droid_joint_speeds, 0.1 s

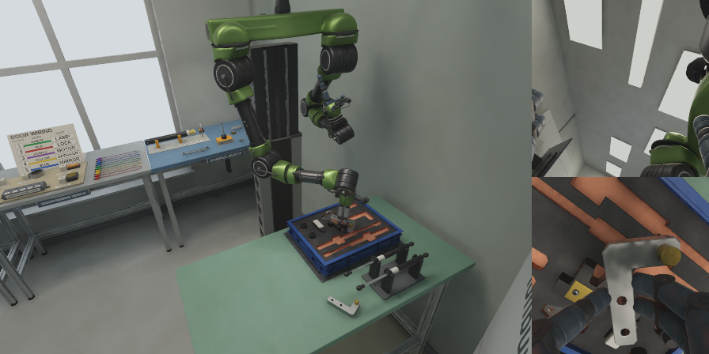R joints -38 12 86 40 -103 89, 387 103 148, -1 -3 -100, 73 -68 1, 16, tips 0 -16 145, 12 17 146, -12 17 146. L joints -3 -49 141 158 -105 1, 183 127 638, 37 -37 85, -92 -9 37, 126, tips 0 75 145, 12 -74 147, -12 -74 147. Torso joints 782. Base. Camera 1182 -465 930, -82 25 -51, 33 94 -7

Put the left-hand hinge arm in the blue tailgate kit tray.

[-0.39, 0.26, -0.38, -0.05, -0.11, -0.39, 0.99, 0.000, 0.000, 0.000, 0.000, 0.000, 0.000, 0.000, 0.000, 0.000, 0.00, 0.00, 0.00, 0.00, 0.00, 0.00, 0.00, 0.000, 0.000, 0.000, 0.000, 0.000, 0.000, 0.000, 0.000, 0.000, 0.000, 0.000, 0.000, 0.00]
